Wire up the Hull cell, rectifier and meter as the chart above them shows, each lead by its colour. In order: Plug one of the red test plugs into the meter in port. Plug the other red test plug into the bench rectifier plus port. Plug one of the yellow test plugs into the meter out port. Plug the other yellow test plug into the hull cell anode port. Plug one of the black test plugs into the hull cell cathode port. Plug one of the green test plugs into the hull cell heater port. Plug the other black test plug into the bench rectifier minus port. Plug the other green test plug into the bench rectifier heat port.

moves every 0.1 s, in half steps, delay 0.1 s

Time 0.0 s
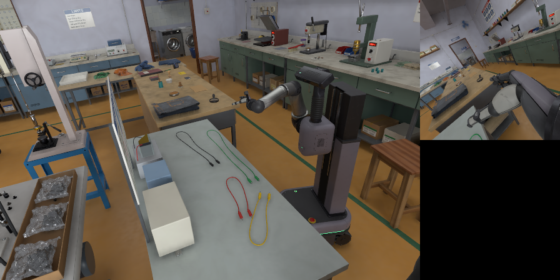C529 R531635607418521553554500584081t513490603i518589604m503590605r489590602e613624607

hold
R500496500
R500490500e500492500
R500482500e500482500
R502472498e500472500
R502464498e500462500
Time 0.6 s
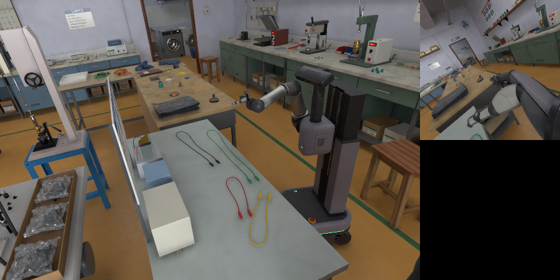C529 R531634607418521553554500584081t513490603i518589604m503590605r489590602e613623607

R502454498e500454500
R500444500e500448500
R500436500e500446500
R500432500e500446500
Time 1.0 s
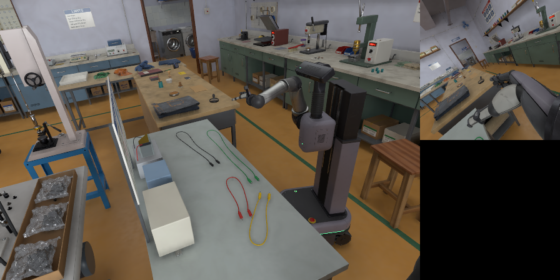C529 R531627607418521553554500584081t513490603i518589604m503590605r489590602e613616607

R502438498e500446500
R502442498e500446500
R502446498e500446500
R500444500e500446500
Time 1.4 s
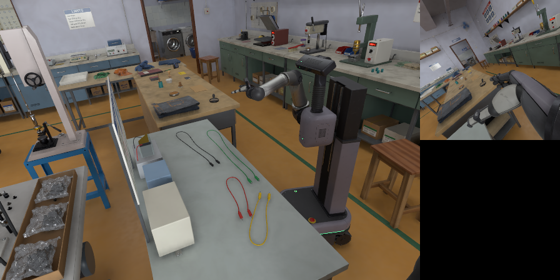C529 R531616606418521553554500584081t513490603i518589604m503590605r489590602e613607607

R500448500e500446500
R500446500e500446500
R500448500e500446500
R500444498e500446500
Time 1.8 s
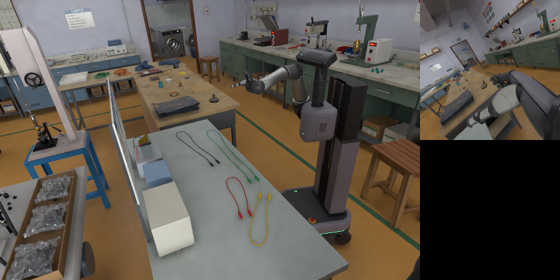C529 R531607607418521553554500584081t513490603i518589604m503590605r489590602e613598607

R500444498e500446500
R502446498e500446500
R502448500e500446500
R502444500e500446500
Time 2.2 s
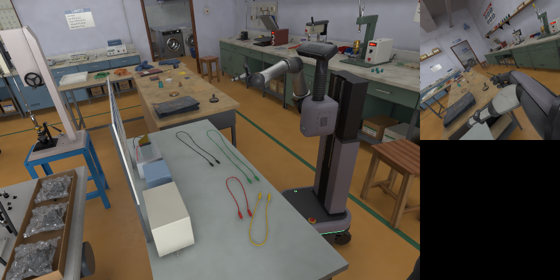C529 R531598606418521553554500584081t513490603i518589604m503590605r489590602e613589607

R500444500e500446500
R500446500e500446500
R500446498e500446500
R500446498e500446500
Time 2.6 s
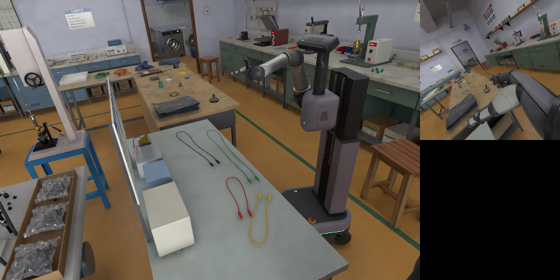C529 R531589607418521553554500584081t513490603i518589604m503590605r489590602e613580607

R502444498e500446500
R502446500e500446500
R502446500e500446500
R500446500e500446500
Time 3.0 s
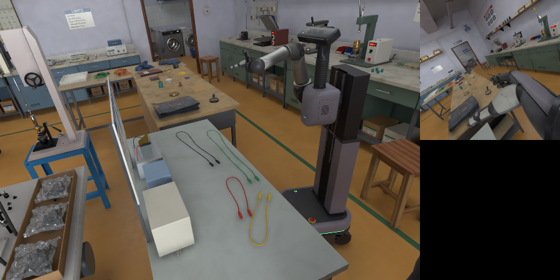C529 R531581606418521553554500584081t513490603i518589604m503590605r489590602e613571607

R500444500e500446500
R500446498e500446500
R500446498e500446500
R502444498e500446500
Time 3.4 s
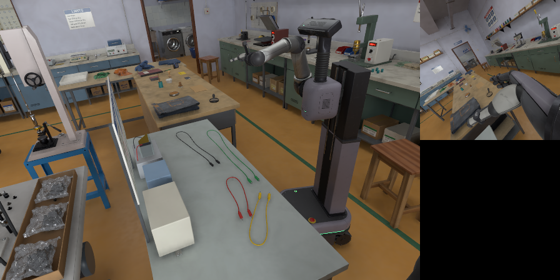C529 R531571607418521553554500584081t513490603i518589604m503590605r489590602e613560607

R502444500e500446500
R502446500e500446500
R500448500e500446500
R500452498e500446500
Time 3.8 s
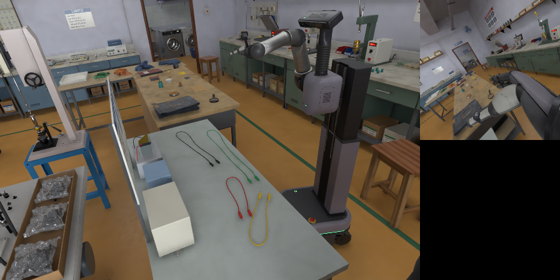C529 R531563607418521553554500584081t513490603i518589604m503590605r489590602e613554607

R500460498e500448500
R502470498e500460500
R502480500e500474500
hold
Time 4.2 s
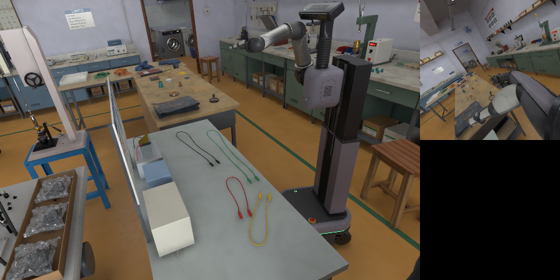C529 R531556607418521553554500584081t513490603i518589604m503590605r489590602e613544607

R500494500
hold
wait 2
Ri499500500m500489500r500496501
Ri497500500m500467492r500476499
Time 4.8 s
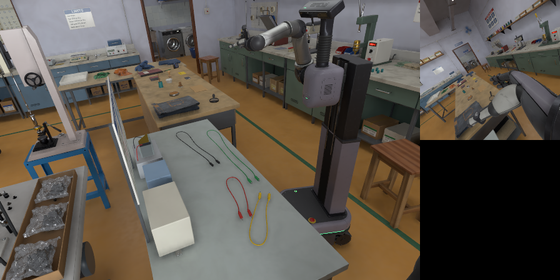C529 R531555607418521553554500584081t513490603i518589604m503590605r489590602e613544607

Ri496500500m501452473r501449481
Ri496500500m502459461r502449459
Rm502478465r503469458
Rr502491470
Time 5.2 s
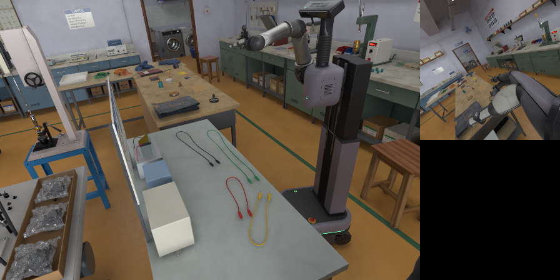C529 R531555607418521553554500584064t513490603i514589604m504543582r490542586e613544607

hold
Rr500500495
R496502502t500506501i500494501m500500499
R485510510502496496500t500510499i500488494
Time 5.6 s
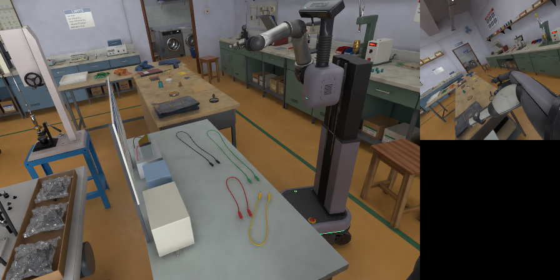C529 R531555607418521553554500584060t513490603i513587604m505537563r492534556e613544607

R476514516505494492500t500512495i500488492
R480512514t500513488i500491488
Rt500511488i500492489
R498502502t500511491i500490494
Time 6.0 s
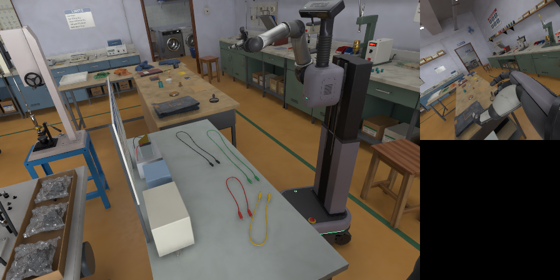C529 R528557609417523552552497585039t513503600i513573598m505537562r492534556e611544608

R502500500500500500500t501511496i501489497
Rt501510498i501493499
Rt501505499i501495499
R500498498i500496500 B500500501
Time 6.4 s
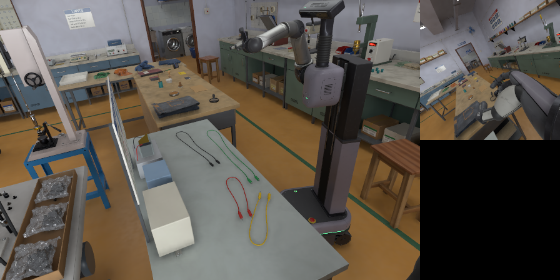C529 R528557609417523552552496585021t514516591i514562592m505537562r492534556e611544608

R500498498i500497500 B503502506
Rt500501500 B508504515
Rt500503500 B514507526
Rt500505499i501494498m500500499r500500499 B519510537
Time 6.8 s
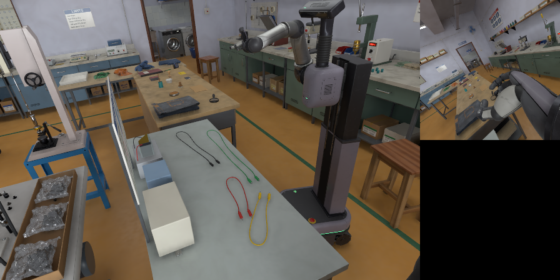C529 R527557606416523550551497586017t514518590i514558592m505537562r492534556e609544606

Rt500502500i500499500m499500500 B524514546
Rt500505498i501495498m500500499r500500499 B528517555
Rt500499501i499503501m500500501r500500501 B532519563
Rr500500501 B535521570
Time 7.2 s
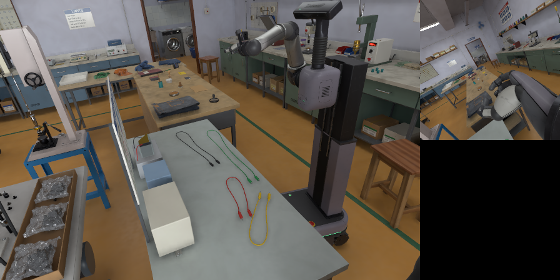C529 R516557583411523539539497592011t514522590i515555591m505537562r492534555e599544594

Rt500498501 B538523575
B539524579
B541525582
B541526583
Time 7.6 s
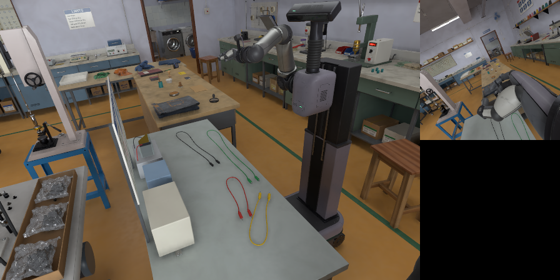C529 R506557542405523519519497598013t514521590i514558592m505537563r492534556e584544571

B541526583
B540525581
B540524578
B537522574
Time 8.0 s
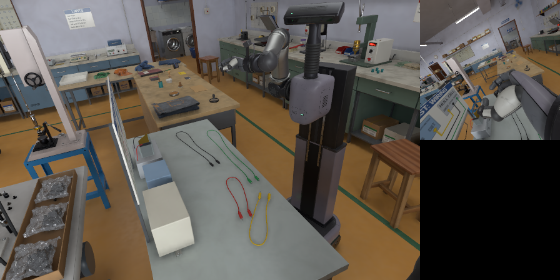C529 R505557495403523496495497600013t514521590i514558592m505537563r492534556e575544542

B534520569
B531518562
B527516553
B523513544
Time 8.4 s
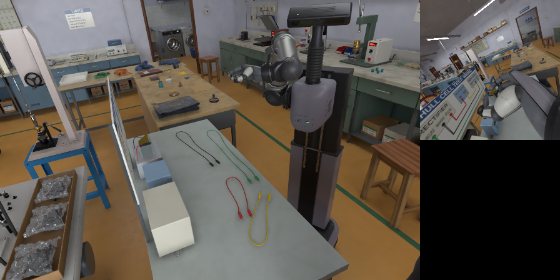C529 R514557456406523476475496597013t514521590i514558592m505537563r492534556e572544516

B518510535
B513507525
B507504514
hold
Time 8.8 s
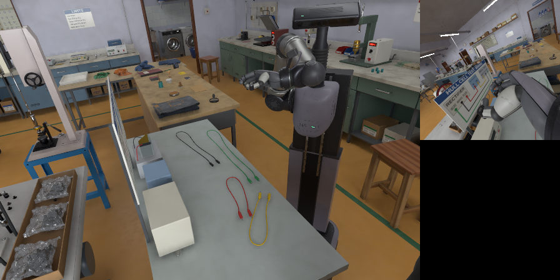C529 R522557436409523466464496593013t514521590i514558592m505537563r492534556e573544503

hold
hold
hold
hold
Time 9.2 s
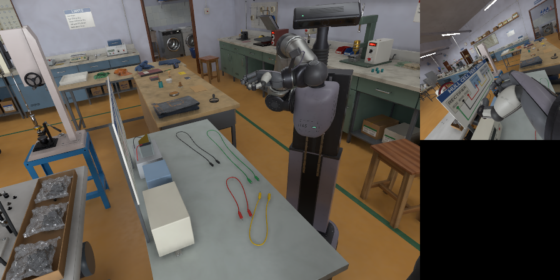C529 R522557436409523465464497593013t514521590i514558592m505537563r492534556e573544502

hold
hold
hold
R500500500
R492510499504498498500
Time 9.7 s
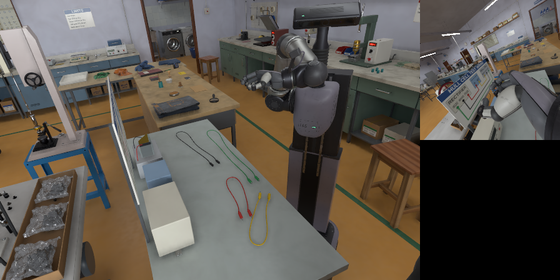C529 R522557436409523465464497593013t514521590i514558592m505537563r492534556e573544502

R474528499509496495500e490500501
R452554501517492488500e482500500
R429586504526490481500e474500501
R410622512535486474500e464500500
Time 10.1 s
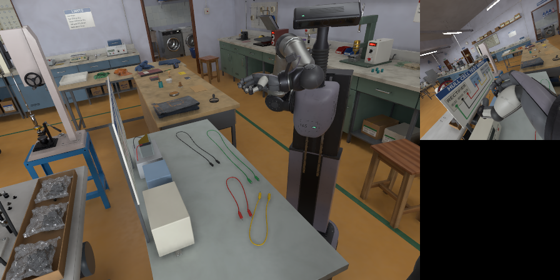C529 R517563435411528464461492592013t514521590i514558592m505537563r492534556e570544502

R396658529542482464500e456502501
R390696552547480453500e445504504
R395734579551476439500e431508507
R413774599556466430500e401520505
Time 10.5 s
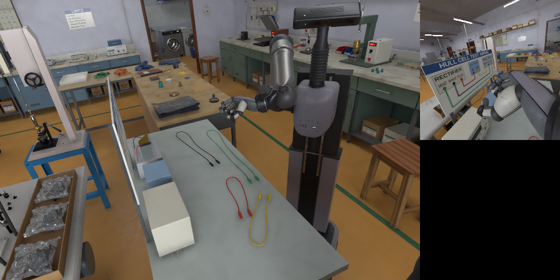C529 R503585439421550465451482585013t514521590i514558592m505537563r492534556e565544502

R445796599558450426500e368536508
R487788579554436429500e346558512
R520744538542426442500e341576517
R540692500525424458500e351590524
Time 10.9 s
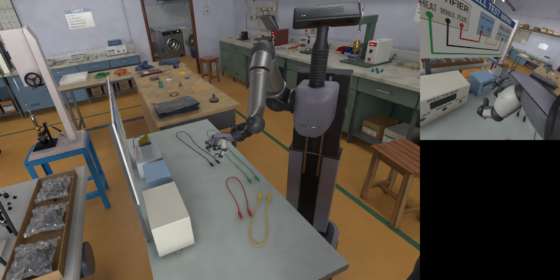C529 R492633454456585472425482564013t514521590i514558592m505537563r492534556e546549502

R547648477507426471500e366598532
R550620467494432479500e379602541
R550598469486438482500e394604549
R549580473481444486500e409604557
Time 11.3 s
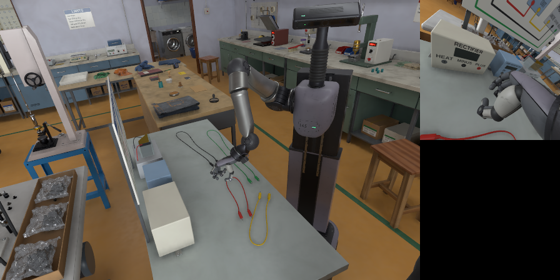C529 R500662453487594470403495525013t514521590i514558592m505537563r492534556e523564507

R545562479477452489500e425600562
R538546484474460495500e439594564
R530532487474466497500e451586565
R523520492474474501500e463574560
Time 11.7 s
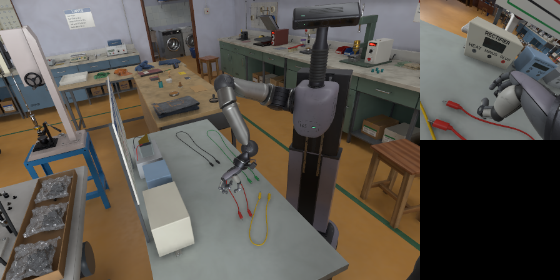C529 R508675449505591458400503496013t514521590i514558592m505537563r492534556e509581516

R514512498478480502500e474560556
R510506501482486502500e483546546
R508502501488490503500e488534535
R506502501492494501500
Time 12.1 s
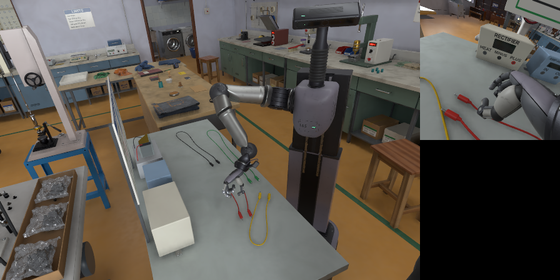C529 R511677448511584447402501482013t514521590i514558592m505537563r492534556e504593526

hold
hold
hold
hold
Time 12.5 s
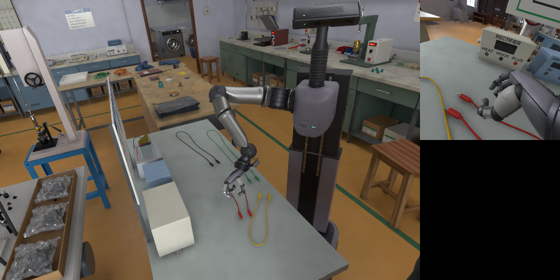C529 R512678448512583445402500480013t514521590i514558592m505537563r492534556e504594527

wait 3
R504496498
hold
hold
R502498500
hold
hold
R503512490
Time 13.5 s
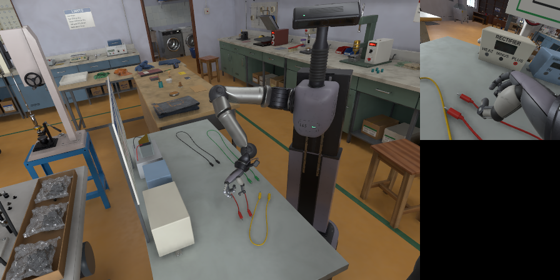C529 R512677447512583445402500480013t514521590i514558592m505537563r492534556e504594527

R507532475
R508552459500498502500
R512564449
R511562453
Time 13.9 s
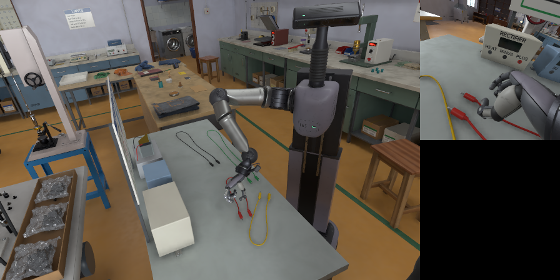C529 R512683443511583445402500480013t514521590i514558592m505537563r492534556e504596522

R510554459
R509538473
hold
hold
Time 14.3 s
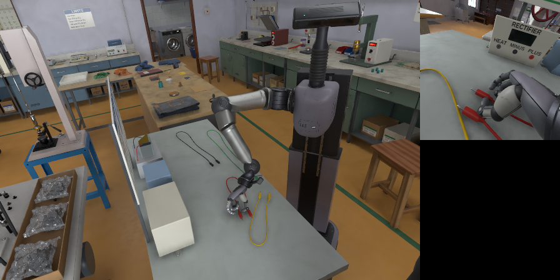C529 R513692437511583445402500479013t514521590i514558592m505537563r492534556e506602511

hold
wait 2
R502500498
hold
R502502498
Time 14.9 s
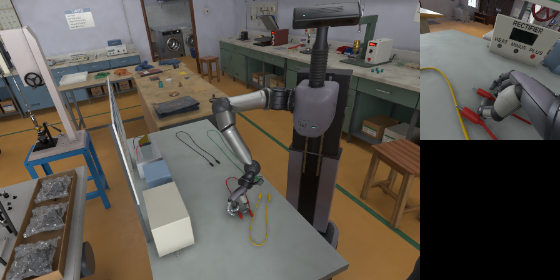C529 R514692437511583445402500479013t514521590i514558592m505537563r492534556e506603510

R502502498
R502504498
R502504498
R502504500
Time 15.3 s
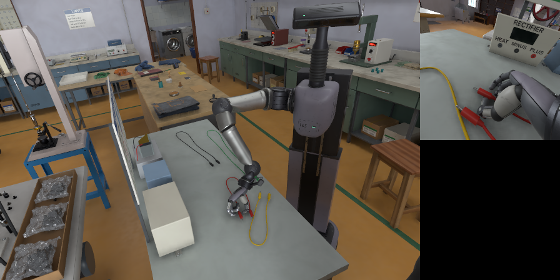C529 R514693436511583445402500479013t514521590i514558592m505537563r492534556e506603509

R502504500
R502506500
R502508500
R502498500
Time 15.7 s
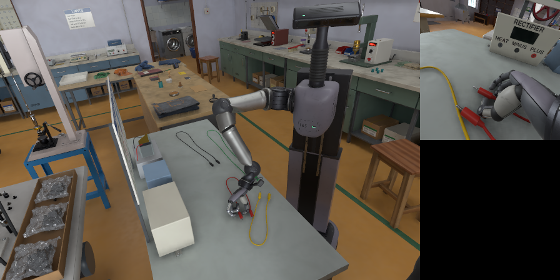C529 R514693436511583445402500479013t514521590i514557591m505537563r492534556e506604509

hold
hold
hold
Rt499499501
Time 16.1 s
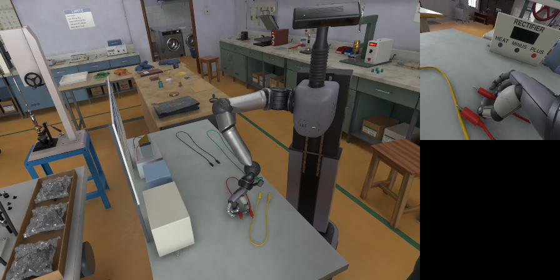C529 R514693436511583445402500479013t514521590i514557591m505537563r492534556e506604509

hold
hold
hold
R502500500
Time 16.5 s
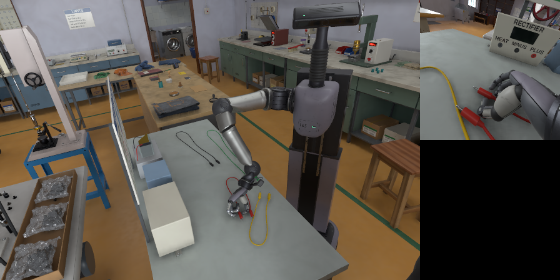C529 R514693436511583445402500479013t514521591i514558592m505537563r492534556e506604509

hold
R502502502t500500499
R502504502
R502506500
R502506500
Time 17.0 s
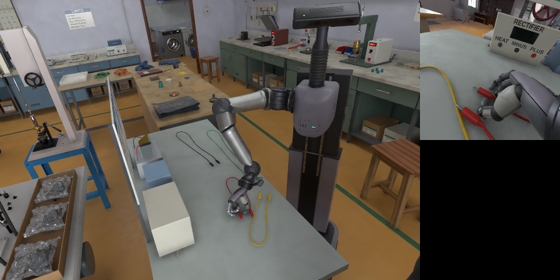C529 R514693436511583445402500479013t514521590i514557591m505537563r492534556e506604509

R504508500t500500501
R502498500
hold
Rt499499501
